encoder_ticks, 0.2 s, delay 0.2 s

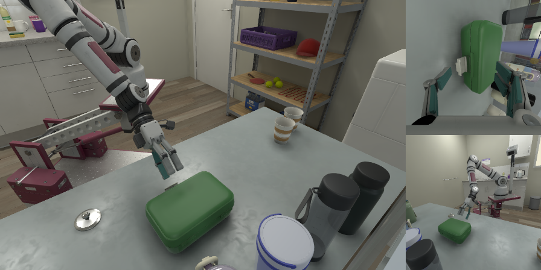R joints 101 50 47 125 12 -29 40, 639 -498 825, 56 -52 -64, 46 -45 76, 89. Torso joints 324. Camera 801 -930 1264, -12 81 -57, 99 14 -1
3198,2618,2578,3465,2185,1716,2500,89,324

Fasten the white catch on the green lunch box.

3166,2672,2552,3411,2174,1713,2488,89,324
